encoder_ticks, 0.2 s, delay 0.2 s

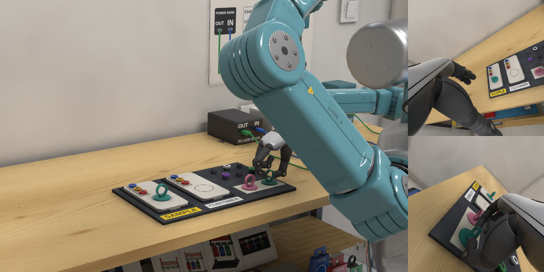R joints 108 62 -83 126 95 -43 -3, 498 -111 869, 11 24 -97, 38 89 26, 12, tips 17 27 106, 18 64 107, 7 43 72. L joints 164 32 -74 104 112 -110 78, 393 115 1167, 0 0 -100, -100 0 0, 96, tips 15 12 123, 21 -106 124, 4 -106 125. Torso joints 111. Base. Camera -90 1168 1373, 49 -83 -28, -86 -52 2
3272,2754,1107,3485,3131,1559,2010,12,17,27,106,18,64,107,7,43,72,3909,2411,1212,3232,3318,793,2938,96,15,12,123,21,-106,124,4,-106,125,111,0,0,2048

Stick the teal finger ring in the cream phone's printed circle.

3284,2752,1118,3482,3147,1545,2012,0,17,32,105,19,58,105,7,43,67,3909,2411,1212,3232,3318,793,2938,96,15,12,123,21,-106,124,4,-106,125,111,0,0,2048
